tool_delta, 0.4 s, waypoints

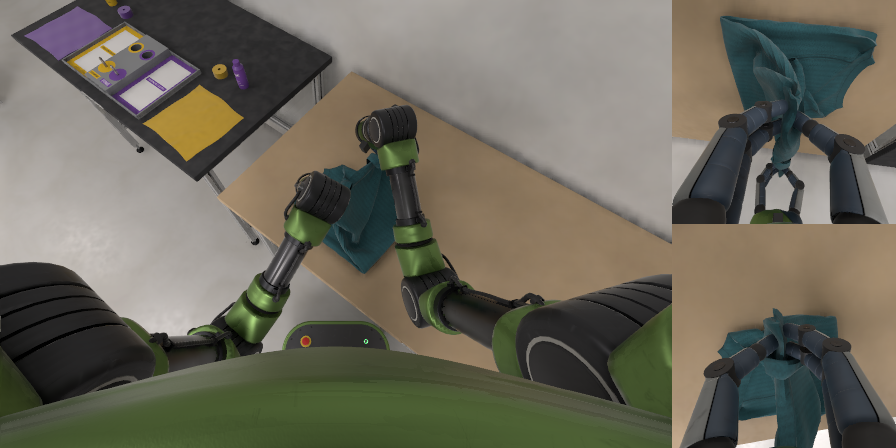R 125 670 509, 30 92 23, 75 -8 -66, 3, tips 0 -14 144, 12 6 147, -12 7 146. L -7 670 351, 30 92 23, -75 8 66, 0, tips 0 14 144, 12 -4 146, -12 -1 146. Base. Head 0 66. Camera 880, 0 91 40, 100 0 0

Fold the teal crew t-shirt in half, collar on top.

R496493507500499501497t500522489i500480490m500483491 L503506507500501500500t500480490i500517491m500518490 B500500500 E502500
